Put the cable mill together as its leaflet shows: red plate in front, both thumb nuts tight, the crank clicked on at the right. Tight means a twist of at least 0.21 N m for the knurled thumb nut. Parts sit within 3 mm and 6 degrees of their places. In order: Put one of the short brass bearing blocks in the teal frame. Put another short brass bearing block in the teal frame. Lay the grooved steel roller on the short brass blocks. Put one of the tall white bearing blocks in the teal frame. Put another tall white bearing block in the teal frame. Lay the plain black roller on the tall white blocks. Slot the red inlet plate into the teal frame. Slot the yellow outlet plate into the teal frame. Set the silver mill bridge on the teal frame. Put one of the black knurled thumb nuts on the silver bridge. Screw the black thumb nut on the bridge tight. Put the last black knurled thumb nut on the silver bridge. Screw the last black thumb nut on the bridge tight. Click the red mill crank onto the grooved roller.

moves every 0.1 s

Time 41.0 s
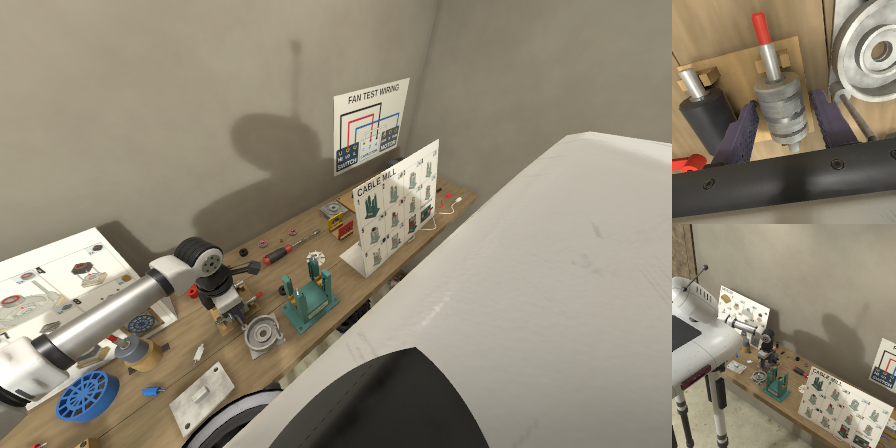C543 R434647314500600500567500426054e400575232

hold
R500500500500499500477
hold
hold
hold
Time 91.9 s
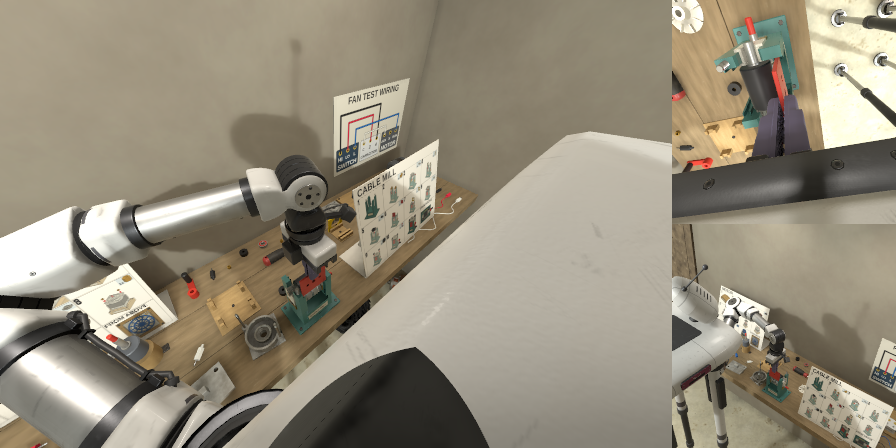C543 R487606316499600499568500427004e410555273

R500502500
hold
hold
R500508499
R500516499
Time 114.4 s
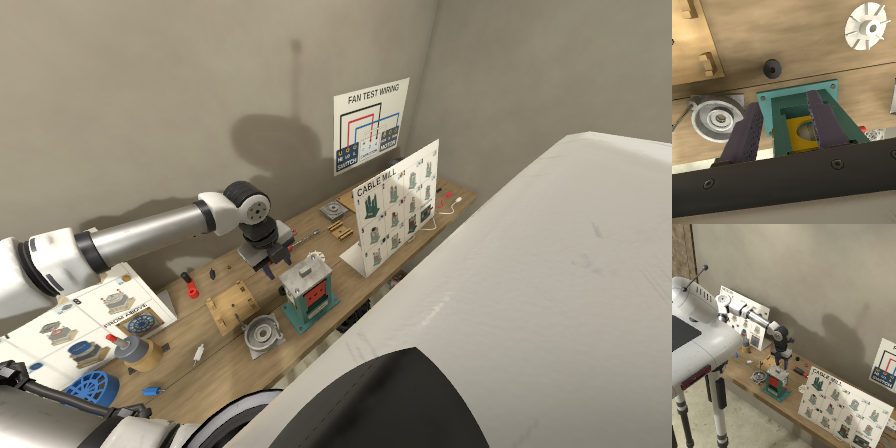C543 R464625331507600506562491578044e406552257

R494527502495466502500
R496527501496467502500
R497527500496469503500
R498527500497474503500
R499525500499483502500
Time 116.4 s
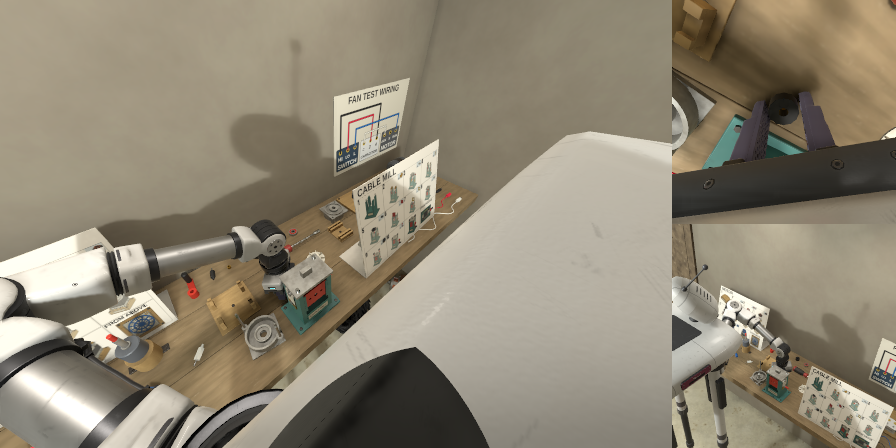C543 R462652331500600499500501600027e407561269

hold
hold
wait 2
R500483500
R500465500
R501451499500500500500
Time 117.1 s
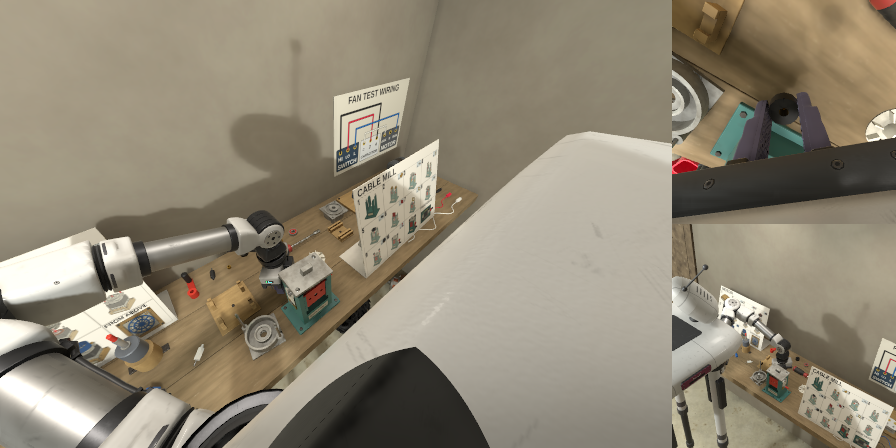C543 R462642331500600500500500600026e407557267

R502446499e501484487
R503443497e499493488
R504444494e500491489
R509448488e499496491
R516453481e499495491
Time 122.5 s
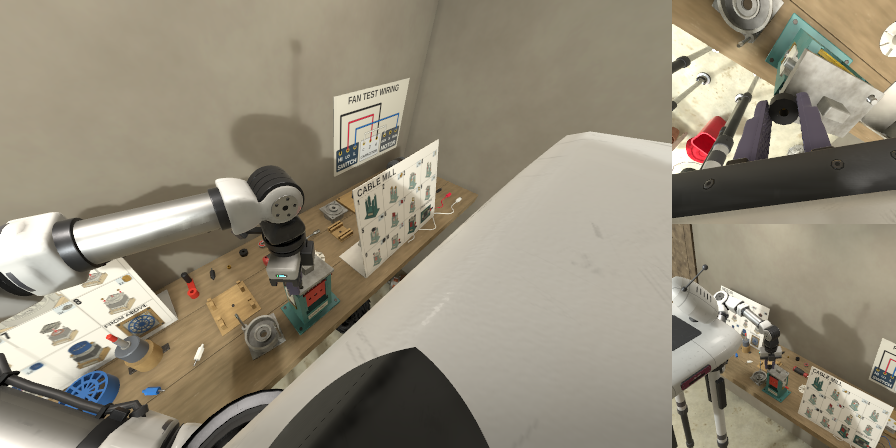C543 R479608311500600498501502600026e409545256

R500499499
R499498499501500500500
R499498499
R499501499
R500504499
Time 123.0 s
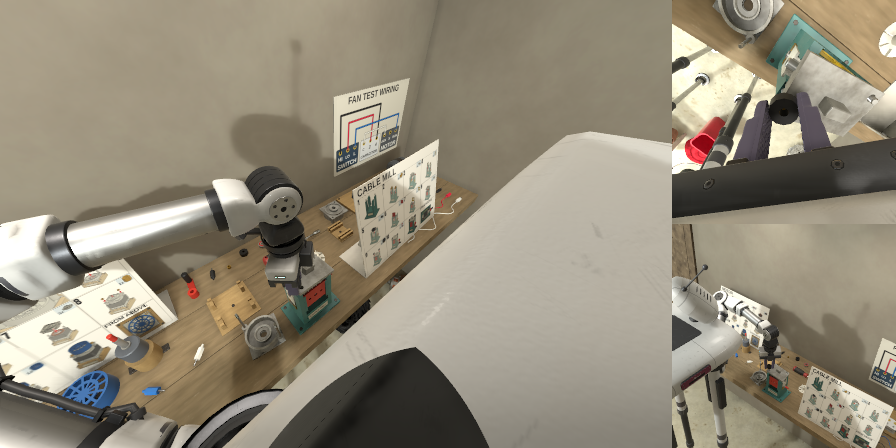C543 R479607310500600499500501600026e408545255

R500506500
R500500500
hold
hold
hold
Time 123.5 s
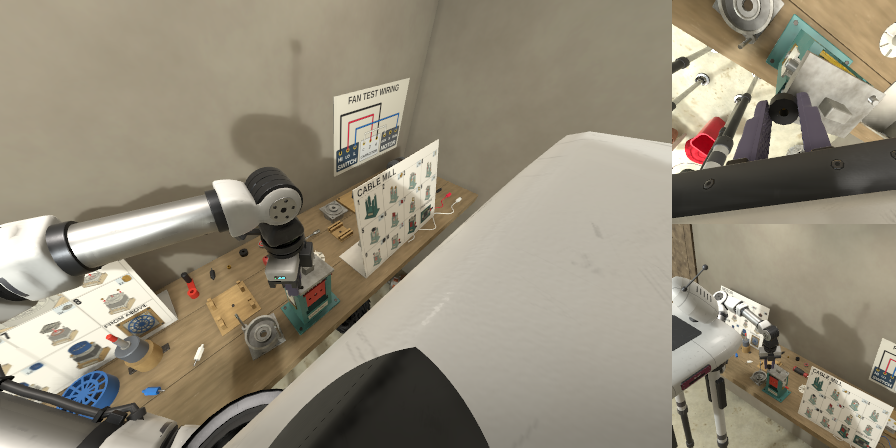C543 R479608310500600499501501600026e408545255

hold
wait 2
R501499500
hold
R502498501500499499500
R502498501
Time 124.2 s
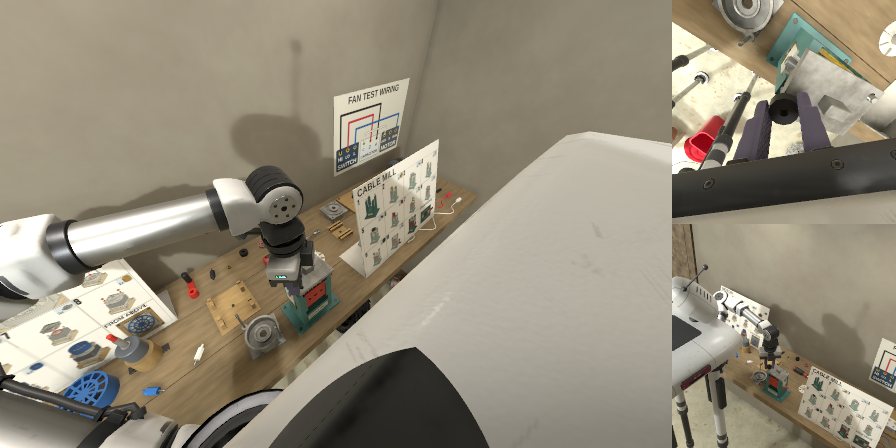C543 R480607310501600499500501600026e408545255

R501500501500500500500
R500503501
R500505500
R500506500
R500500500
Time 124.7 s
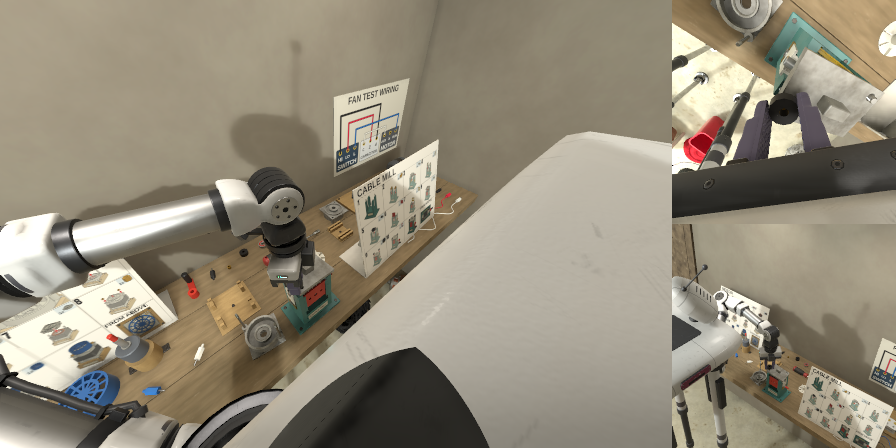C543 R480608311501600499500501600026e409545256

hold
hold
hold
hold
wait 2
R499499499
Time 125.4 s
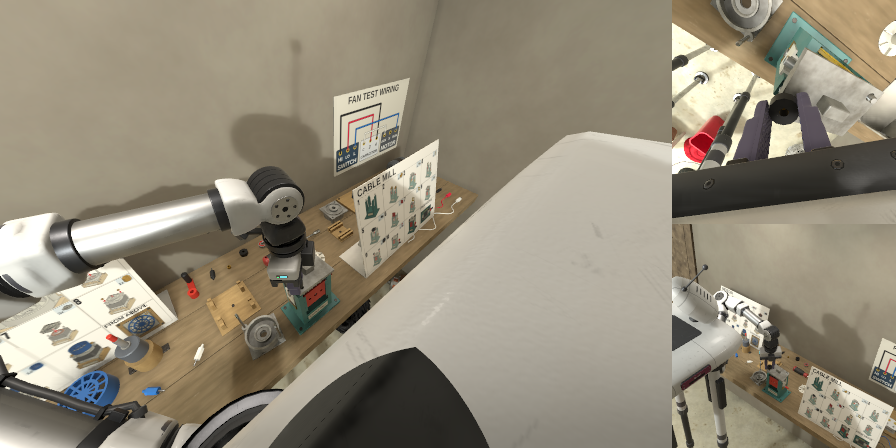C543 R480608311501600499500501600026e409544256

R498498499
R498497499
R499499499
R499502499
R500505500
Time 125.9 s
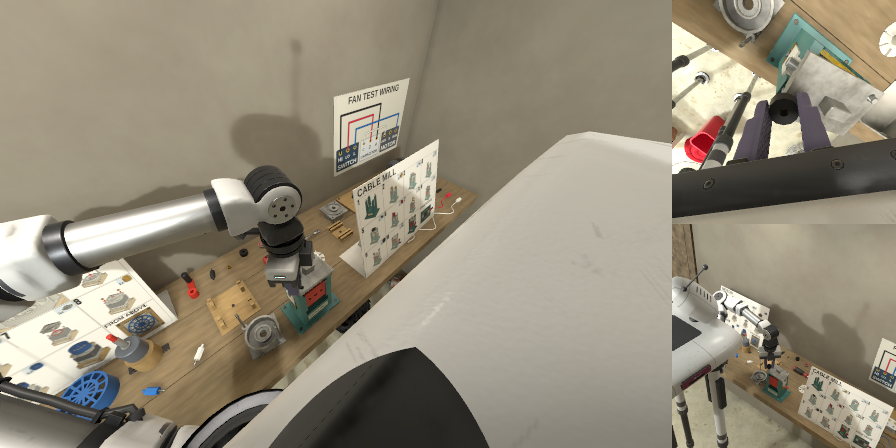C543 R479607310501600499500501600026e408545255

R500505500
R500500500
hold
hold
hold
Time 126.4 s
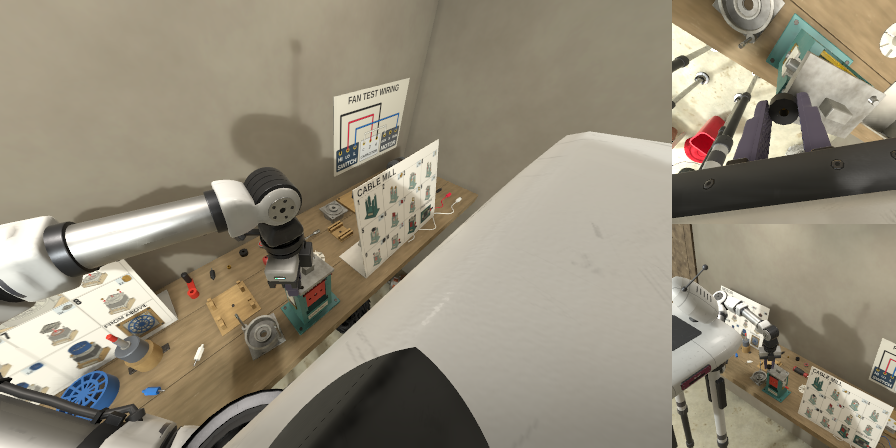C543 R479608310501600499500501600026e408545255

hold
hold
R500498500
R500487500e498509505
R498475503e496511505
R487473515e498506503
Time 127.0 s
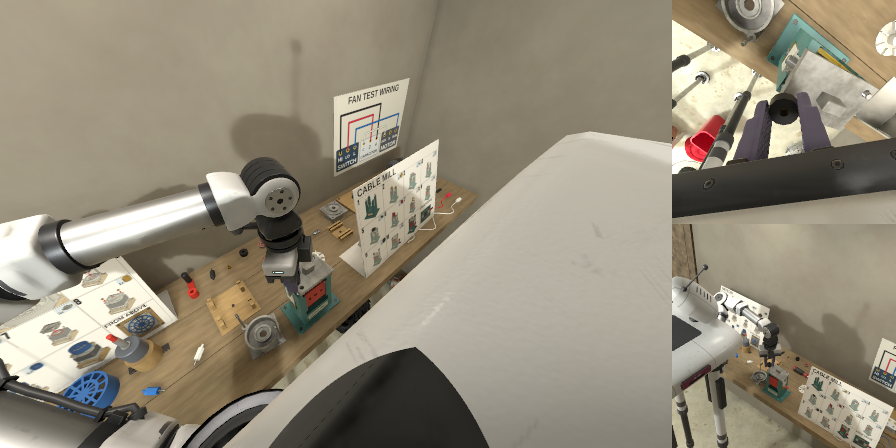C543 R479602310501600499500501600026e407547256

R477479527e500502504
R470495535500500501500e499506506
R468512537e498511509
R470526535e496517510
R473535532
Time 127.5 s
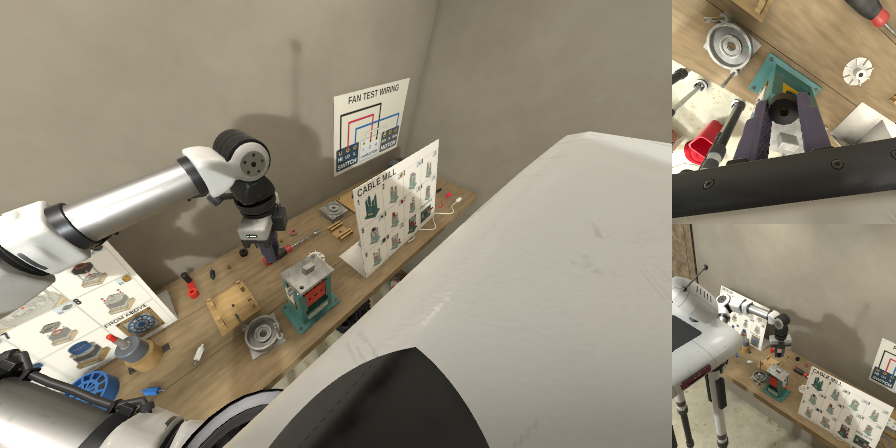C543 R464602327501600499500501600026e406552259

R477542527
R481546522
R485549517
R488551514
R491551510
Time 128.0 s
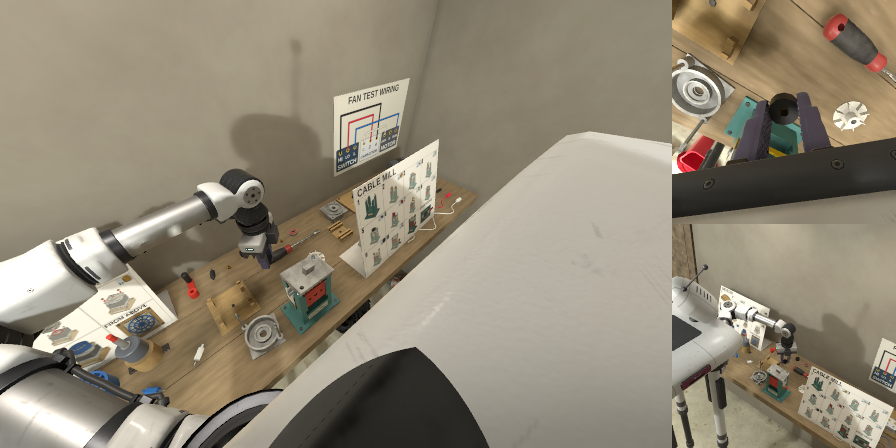C543 R454627338501600499500501600026e404564264

R494549507e498527506
R497542504e497524502
R499533502e499519503
R500525501
R500520500
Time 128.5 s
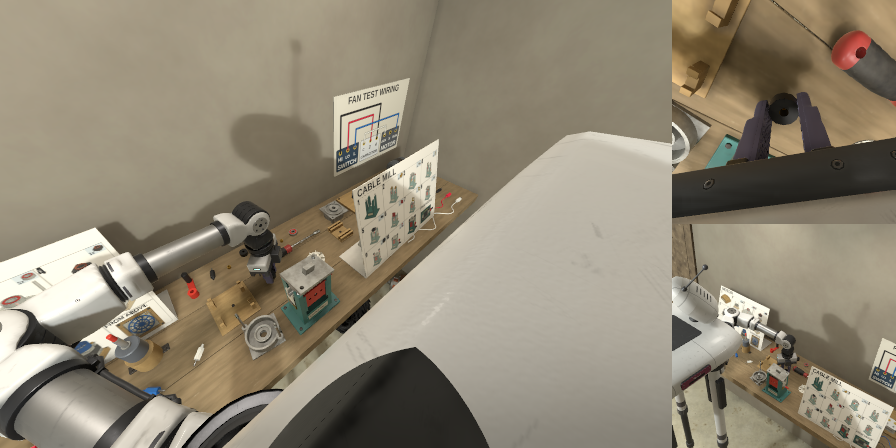C543 R452647340501600499500501600026e404575267

R500515500
R500511499
R500506500
hold
R500500500
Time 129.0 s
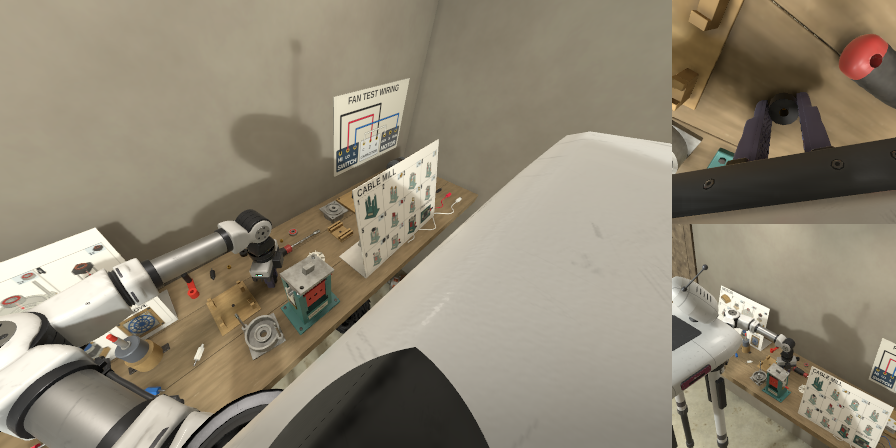C543 R452652340501600499500501600026e404578267

hold
R500500500501500500514
hold
hold
hold
hold
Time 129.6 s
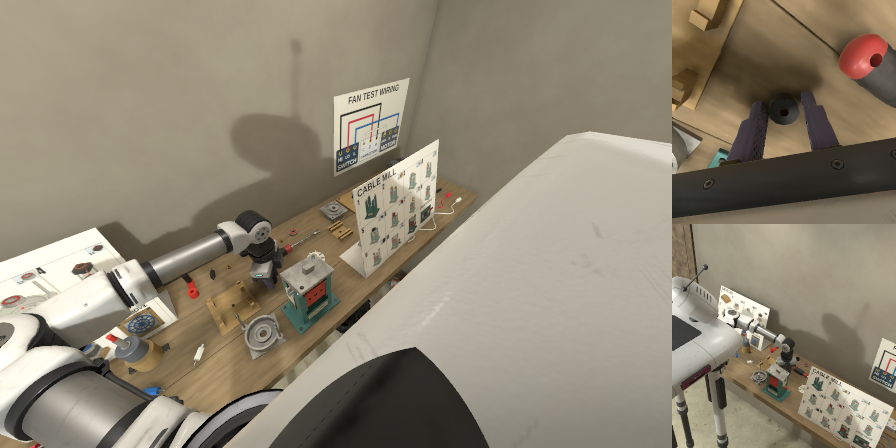C543 R452652340501600500500500600040e404578266

hold
R500497500500500500492
R500484500
R500469500499502500500
R501459499499513500500
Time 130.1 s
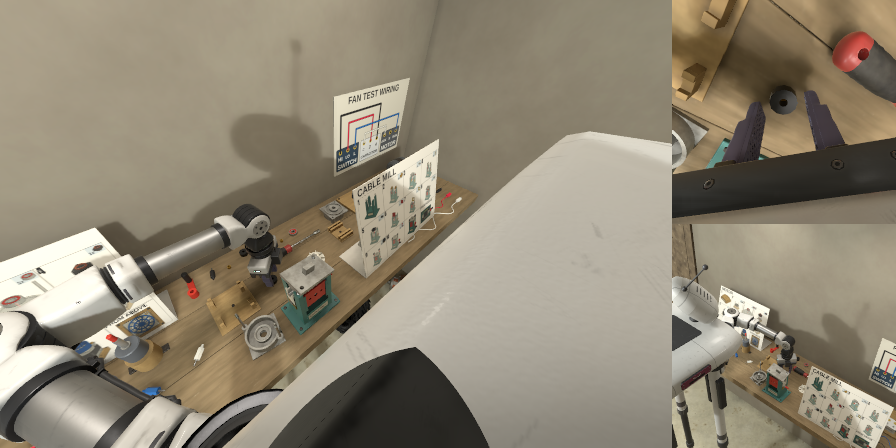C543 R452645340501600500501500600040e404574266

R502457499500524500500
R504460498500531500500
R505463497500533500500
R507466496500534501500
R509469494499535501500e501494501
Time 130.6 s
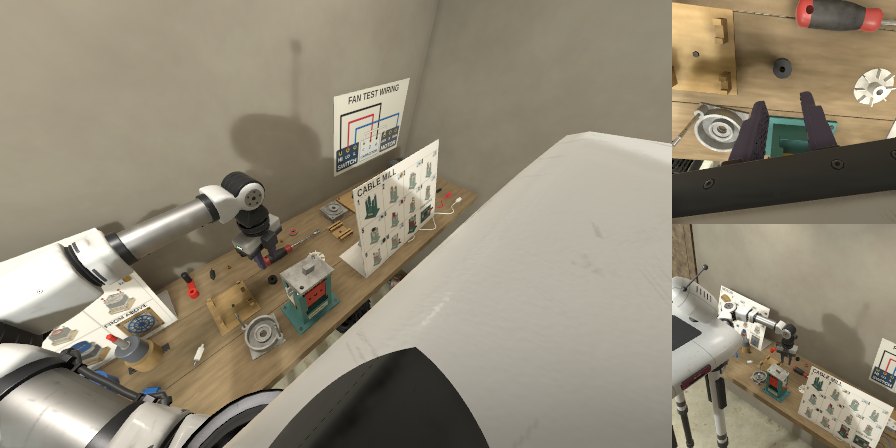C543 R454624339500600500553500585032e404564265

R511471493499536500500e501497502
R511472493500535500500
R513473493500535500500
R515475492499535500500
R517477490499535500500
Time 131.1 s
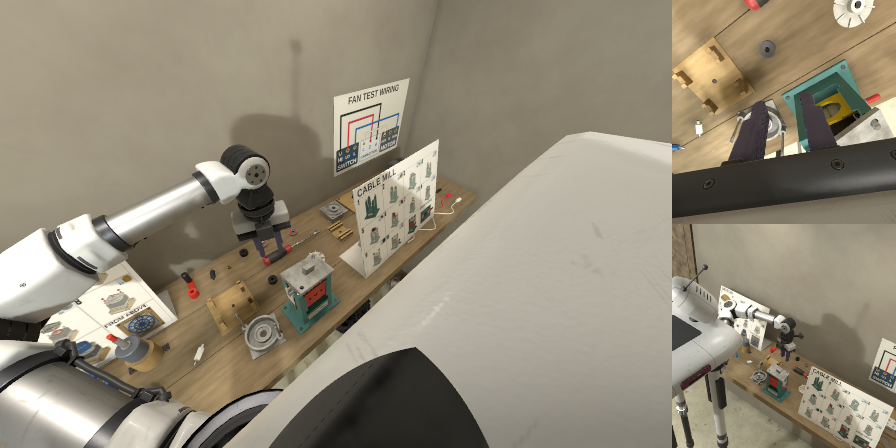C543 R461609335500600500594500535032e405562266

R518478489500535500500
R520480488500535500500e505485503
R523482486499535500500e506482504
R526484485499535500500e505492509
R528487484500534500500e505501514
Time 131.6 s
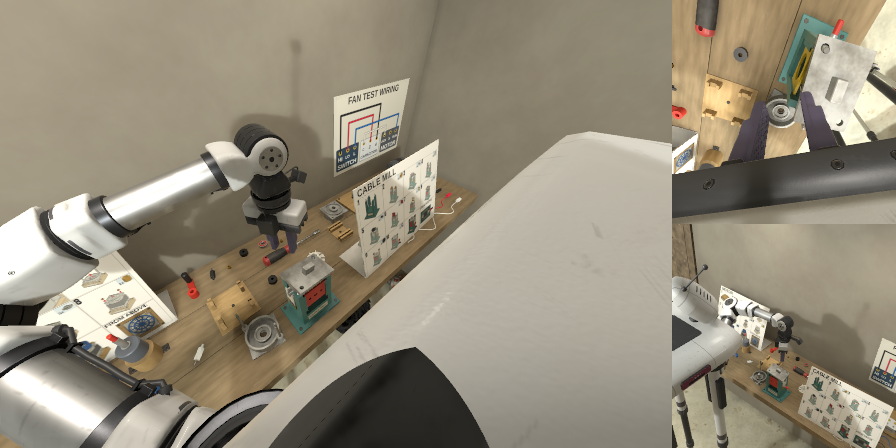C543 R472599328499600500595500470032e408556269

R529493483500531500500e505504516
R528500483499526500500e505503516
R519510488499518500500e504498508
R509517495500510500500e501493498
R502513498e500495496
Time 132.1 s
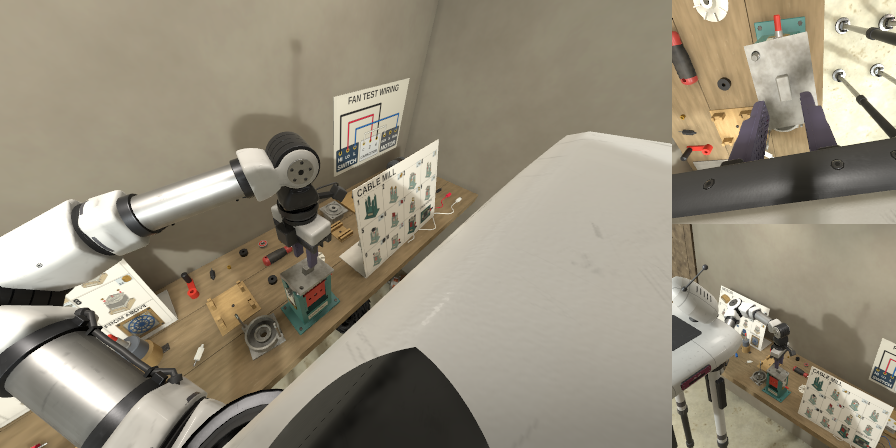C543 R484601322499600500575501434032e410556274

Re500498498
hold
hold
R500508502499500500500
R501515502
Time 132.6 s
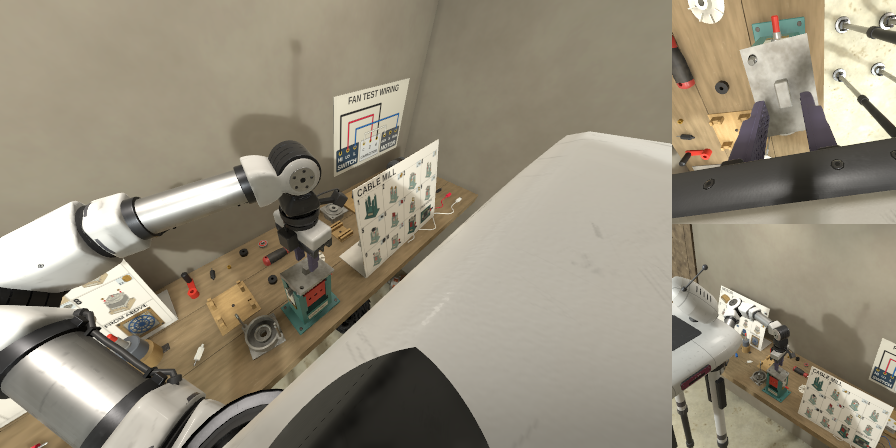C543 R484604322499600499575500434032e410556274

R501516502499500500500
R500513501
R500510501
R500508500
R500505500
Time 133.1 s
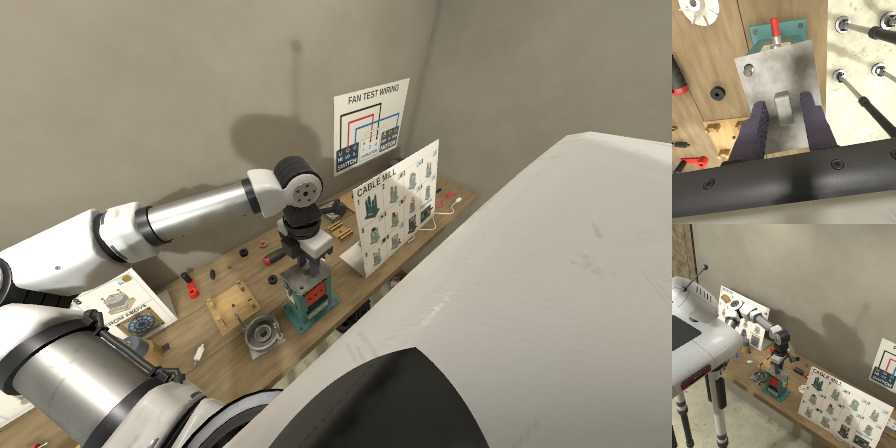C543 R484610322499600498575500434032e410558275

hold
hold
R500500500500500500475
hold
hold
hold
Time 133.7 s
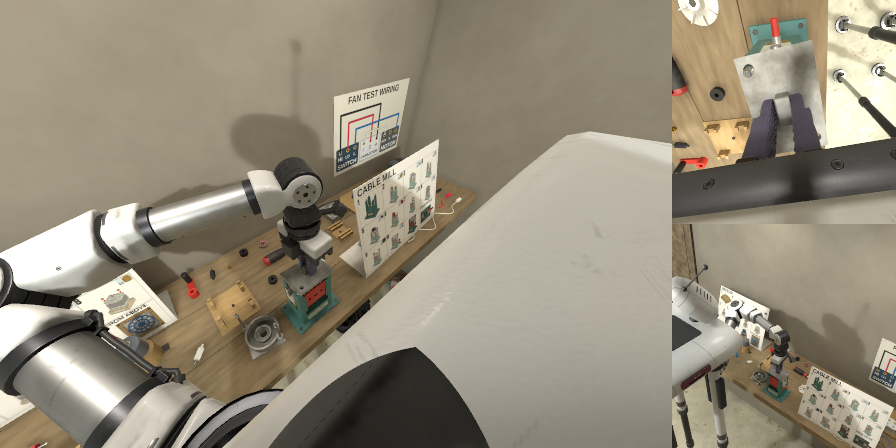C543 R484610322499600498575500434014e410559275

hold
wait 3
R500499500501500499500
R499497500503500497500
R499496499505500496500
R499496499506500495500
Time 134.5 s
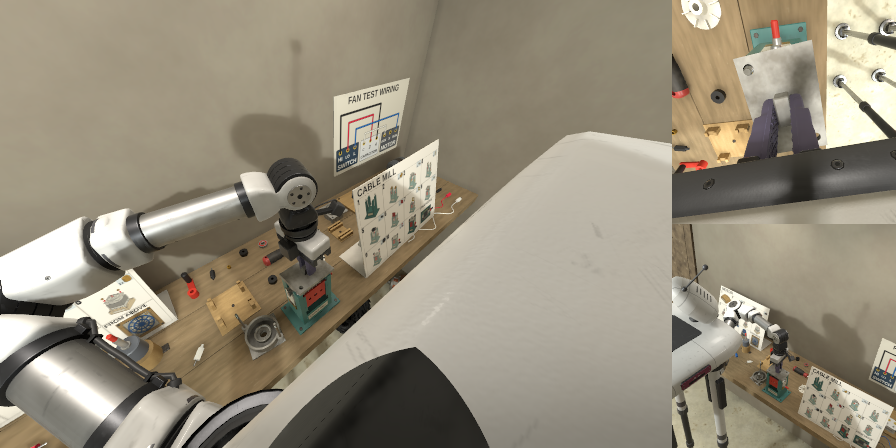C543 R484610322503600502575499434013e408560272

R499496500506500495500
R499496500506500495500
R500496499506500495500
R500496499505500495500
R499496500504502496500
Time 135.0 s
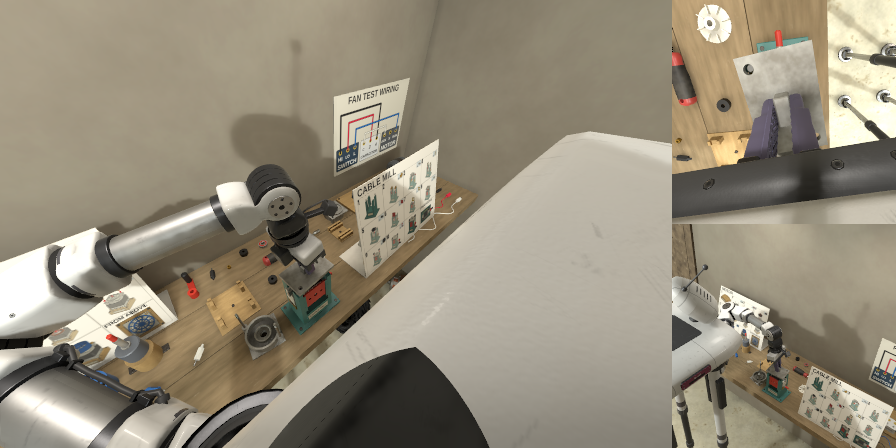C543 R484608322512598513575500434013e404566264

R497496501502505498500
R497497501500506500500
R497496501500507500500
R498497500500506500500
hold
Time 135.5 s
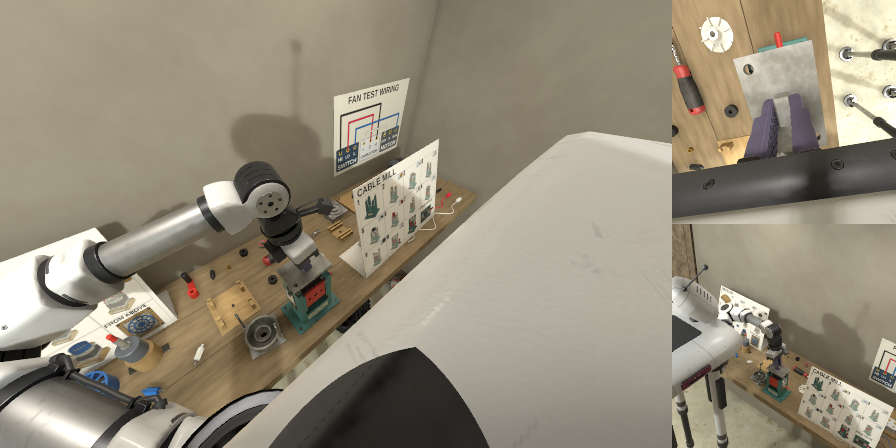C543 R483606322515598513568500426013e403568262

hold
hold
hold
R501500500499500500500
R501501500
R501504500
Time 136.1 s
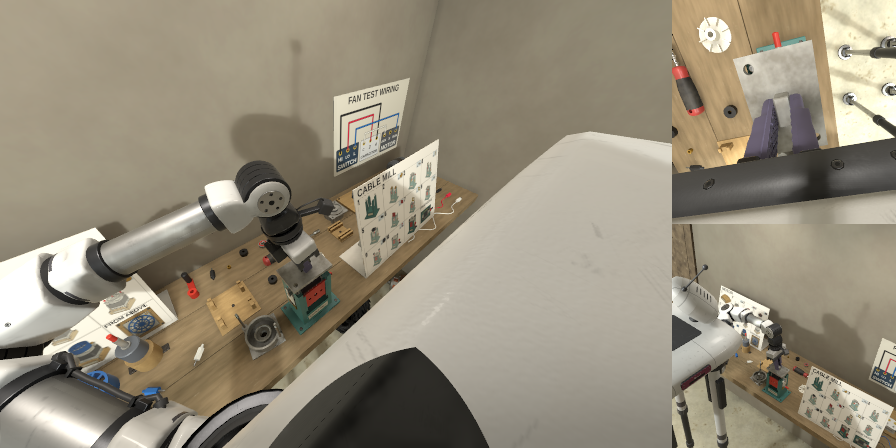C543 R483607322515598512567499426013e403568263

R500505500
R500505500
R500505500
R500506500
R500505500
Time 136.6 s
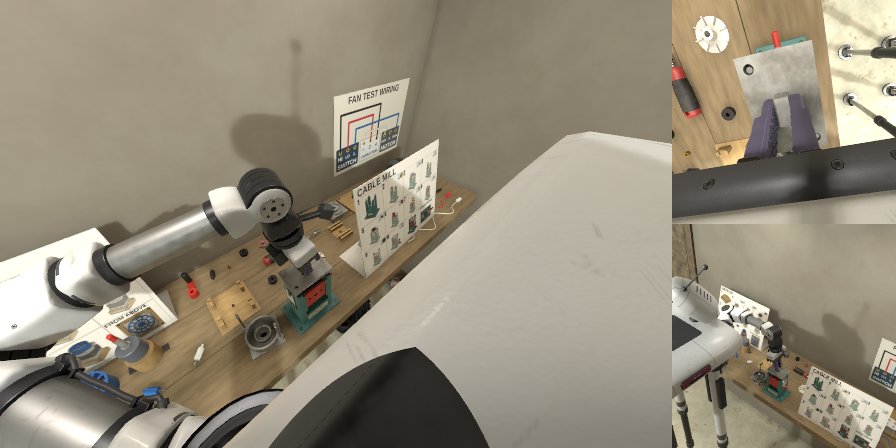C543 R483610322515598512567499426013e403570263

R500505500
R500505500
R500506500
R500504500
hold
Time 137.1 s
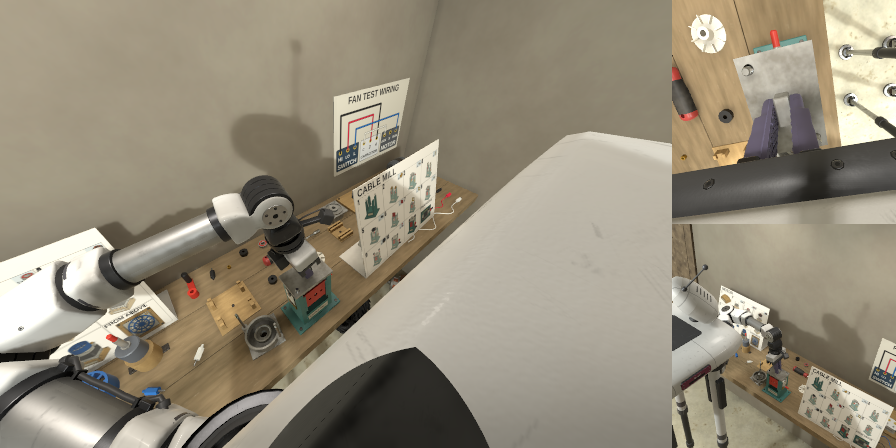C543 R483613322515598512567499426013e403571263

R500500500
hold
hold
R500501500500499500510
hold
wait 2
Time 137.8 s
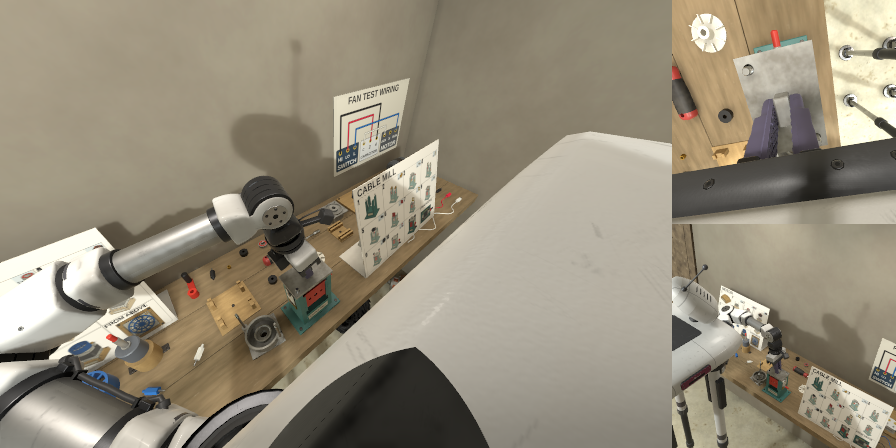C543 R483613322515598512568499427014e403571263

hold
hold
R500493500500500500521
R499479500499499500500
R491472505498495501500
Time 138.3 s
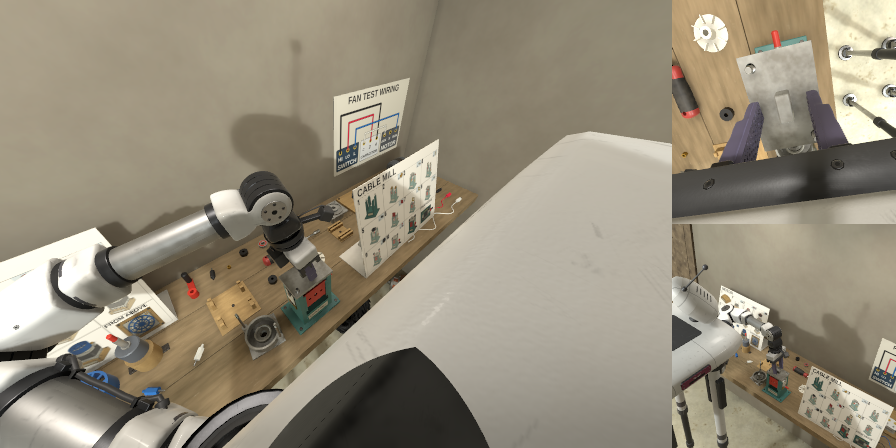C543 R483609322515598512568499427044e403569263

R476479514497490501500
R464492522496485501500
R458504525495482501500
R459513525495480502500
R461520523495479503500e500502501
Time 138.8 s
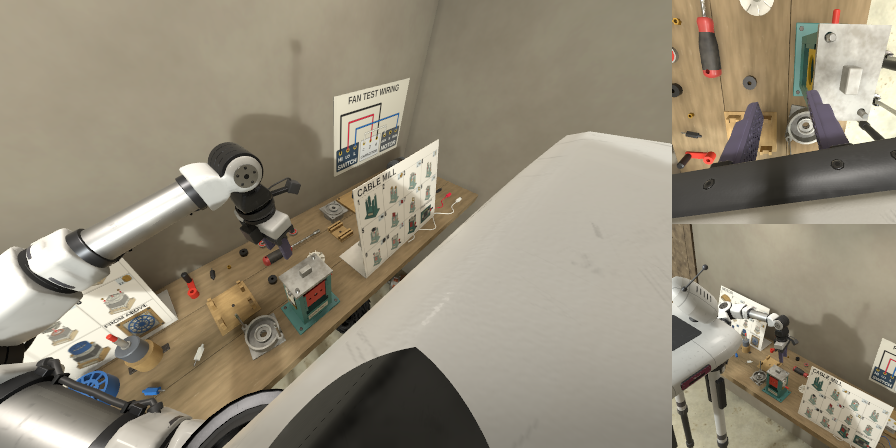C543 R465606333510599508586495449044e403565260

R466528520496479503500e500506503
R474537515496479503500e499509503
R482543510496480504500e500512507
R489547506497481504500e500514507
R495547502498483503500
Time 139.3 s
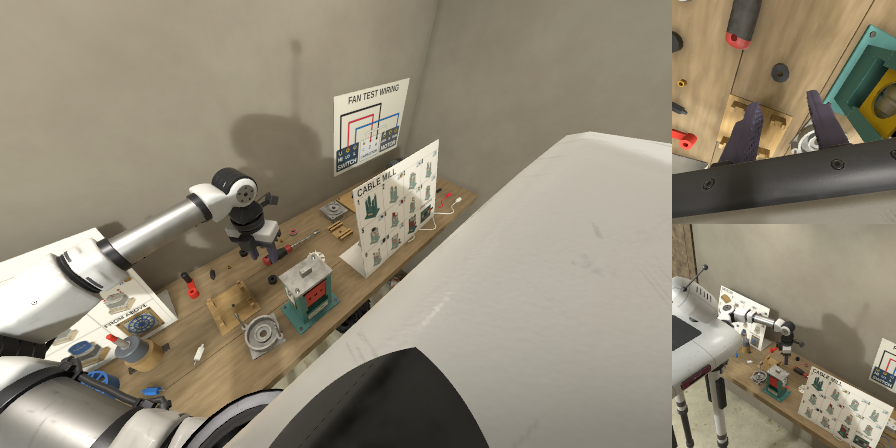C543 R452626340503600502599497485044e403570263

R498543500498486503500
R499536499499491502500
R500528500500495501500
R500519500
R500509500500499500500
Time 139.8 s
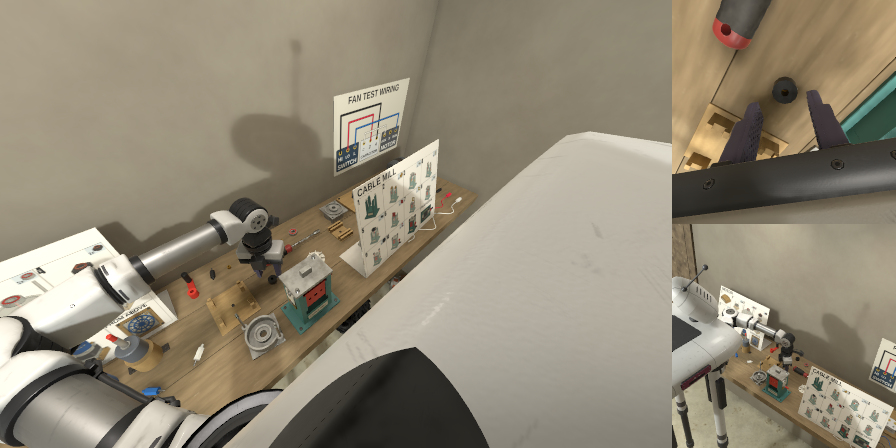C543 R452643340500600500600500500044e403577265

hold
hold
R501506501
R501513501500501500500
R501514501
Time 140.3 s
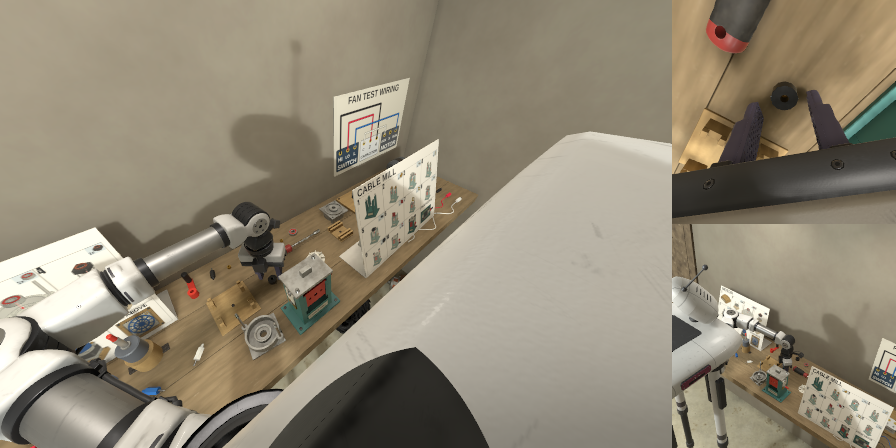C543 R452647340500600500600500500044e403578266

R501512501
R501510501
R500508500
R499505500
hold
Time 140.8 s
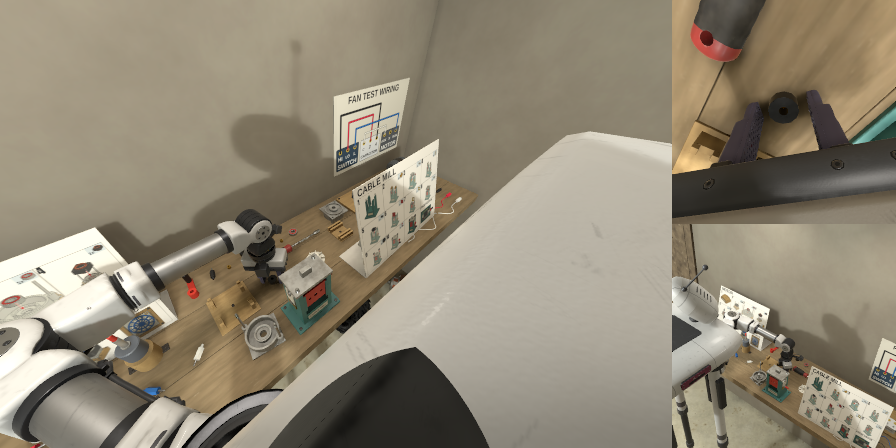C543 R452652340500600500600500500044e403581266

R500500500
R500500500500500500474
hold
R500500500
hold
hold
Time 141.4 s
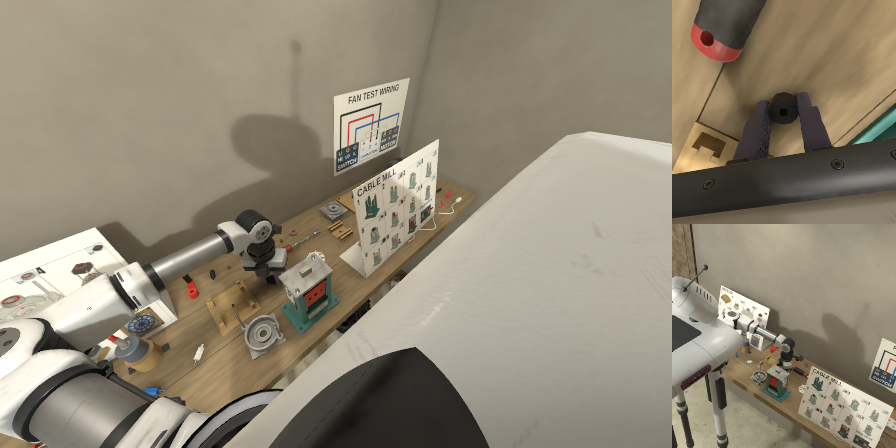C543 R452652340500600500600500500026e403581266

hold
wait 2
R500483500
R500465500500498500500
R501454499500490500500
R502451498500480500500
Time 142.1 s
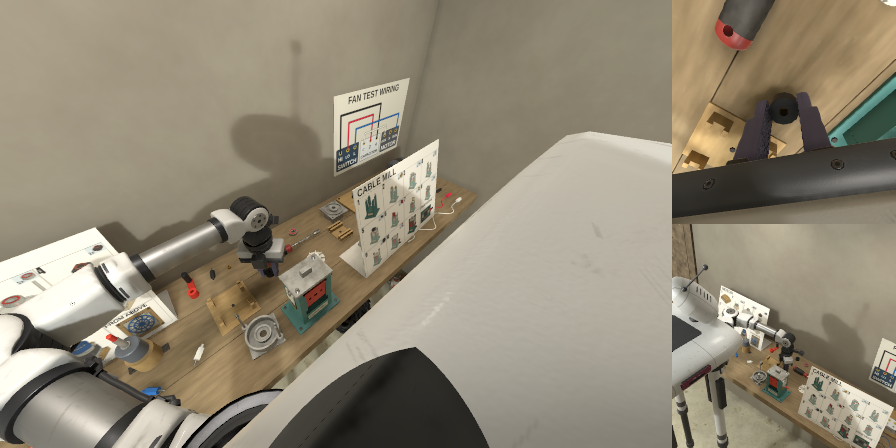C543 R452639340500600500600500506026e403574265

R504451496500474500500
R506453494499471500500
R509456491499469499500
R511458489500468499500
R514462484500468500500e504475492
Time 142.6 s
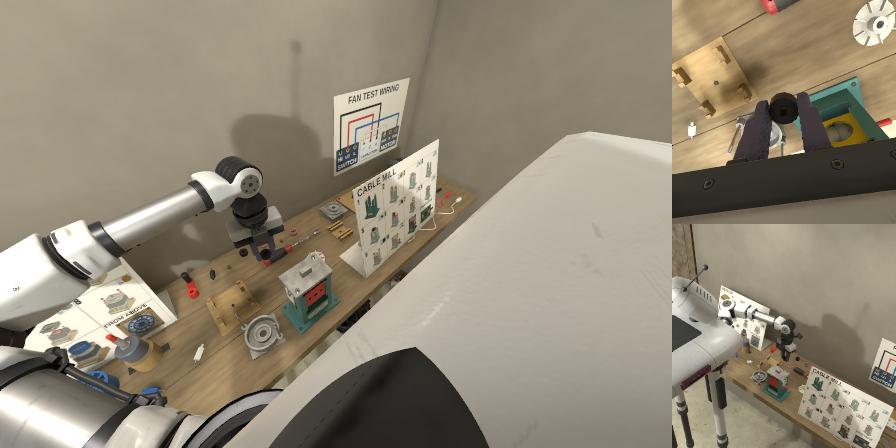C543 R456615336500600500582500557026e405559263

R517465481500468500500
R521471476500468500500
R524477473499468499500
R527486469499468499500e502491493
R530494467500469499500e500498496
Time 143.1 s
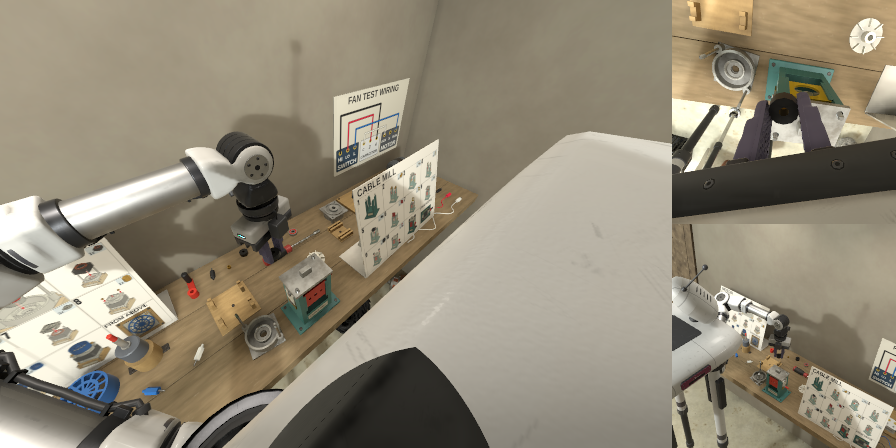C543 R468601323500600499537501593026e408547257

R529504468500473500500e498504500
R525511472499478500500e499504503
R517517481499485499500e499504502
R509519490500491499500e500502501
R504513495500495499500
